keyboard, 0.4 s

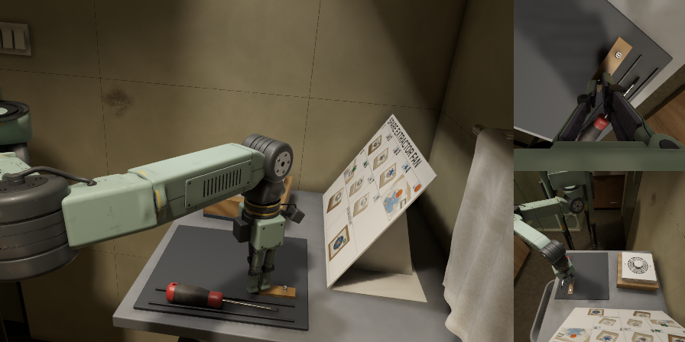R 31 486 630, 0 100 0, 45 0 -90, 8. Base. Camera 522, 3 39 92, 100 -7 0

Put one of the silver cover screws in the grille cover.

> r8 x8
